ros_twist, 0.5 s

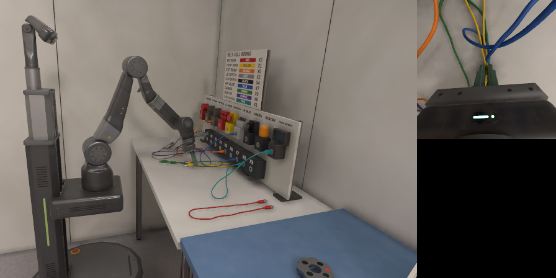R 552 -15 838, 30 -9 -95, -27 -96 0, 6. Base. Camera 106 -1295 1328, 36 90 -25, 93 -35 7

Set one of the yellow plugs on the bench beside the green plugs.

twist: {linear: {x: -0.028, y: -0.004, z: 0.039}, angular: {x: 0.00, y: 0.00, z: 0.03}}
gripper: {position: 0.000}
cmd_vel: {linear: {x: 0.000, y: 0.000}, angular: {z: 0.000}}
